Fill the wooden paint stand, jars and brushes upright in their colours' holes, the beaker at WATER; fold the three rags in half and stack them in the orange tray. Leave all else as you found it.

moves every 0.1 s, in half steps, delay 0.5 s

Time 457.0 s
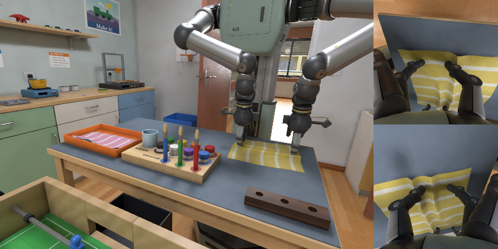C517 R558574441507599513544485588043t500469644i523602629m500530646r477603629e496472468 L602574424507599514455516412041t500528645i523399630m500470647r477400632e653459393

R498492500 L498492498
R498488500 L498488498
R497488496t500501499 L496488499496500503500t500499501
R494492491t500504499 L493490497491500504500t500493500
R493496487t500505499 L492494493489500504500t500492499
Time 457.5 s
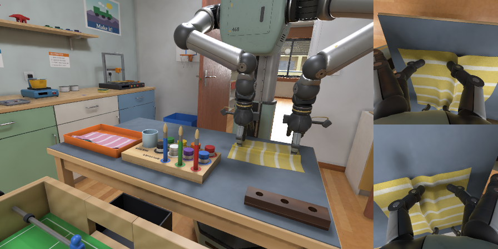C517 R558574441507599513544485588045t500468645i523602629m500530646r477603629e496472468 L602574424507599514455516412047t500534645i523399630m500470647r477400632e654459393

R491498488 L490498490487500507500t500493499
R493498487 L490500492489500506500e500494498
R494498489 L491498494491500504500e497496496
R495498495 L493498495493500504500
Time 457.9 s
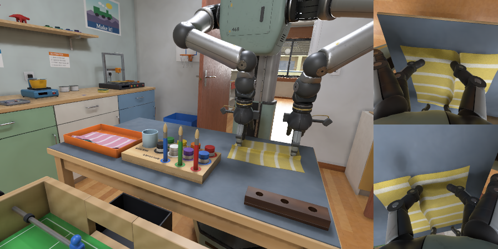C517 R557572439507599513544485588049t500464646i523602629m500530646r477603629e496471467 L601572423505599512455513412053t500540646i523399630m500470647r477400632e654458393

R498498498 L498498498
L498498502498500500500
hold
hold
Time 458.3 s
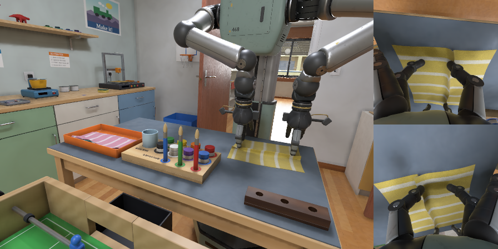C517 R556572436507599513544485588045t500468645i523602629m500530646r477603629e496470467 L599572421501600504455504411046t500532645i523399630m500470647r477400632e655457394

R498500502500498500500t500499500m500501500 L500496502t500501500
R498500502500494500500t500496500m500504500 L500494502t500504500m500496500
R501498504500490500500t500492500m500507500 L498492500t500507500m500493500
R501498504500486500500m500507500 L498492500500496500500t500507500m500493500
